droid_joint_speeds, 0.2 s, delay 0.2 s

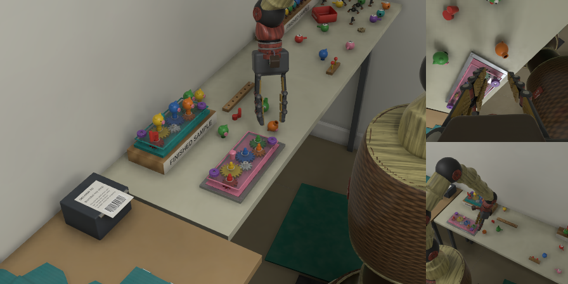R joints 26 8 43 98 19 47 27, 445 -100 80, -12 30 -95, -93 -37 0, 46. Torso joints 211. Base. Camera 247 1080 931, 23 -75 -62, -96 -28 -2

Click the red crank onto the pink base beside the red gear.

[-0.15, 0.46, -0.19, -0.43, -0.57, 0.60, -0.74, 0.65, 0.000, 0.000, 0.000, 0.00]
